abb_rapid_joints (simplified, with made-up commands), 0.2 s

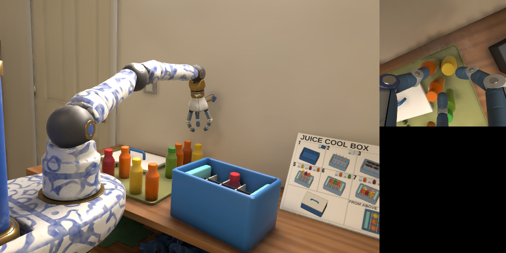R joints -20 66 -60 41 58 76 127, 753 27 222, 26 3 -96, -77 -59 -23, 47, tips 0 -31 146, 27 16 146, -27 15 146. Torso joints 584. Base. Camera -398 -620 493, 84 51 -20, 53 -85 6
MoveAbsJ [-19.6,66.3,-59.8,41.3,58.2,75.7,127.5], v10, fine, tool0;
g_MoveTo 46.9;
Set_thumb [0.0,-31.5,146.3];
Set_index [27.4,15.5,146.2];
Set_middle [-27.5,15.3,146.2];
Set_torso [584.4];
Set_base [0.0,0.0,0.0];

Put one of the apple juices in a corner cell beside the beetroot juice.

MoveAbsJ [-20.3,66.5,-59.4,43.5,58.3,74.1,126.4], v60, fine, tool0;
g_MoveTo 47.1;
Set_thumb [0.0,-31.6,146.3];
Set_index [27.5,15.5,146.1];
Set_middle [-27.6,15.3,146.1];
Set_base [0.1,0.0,0.0];
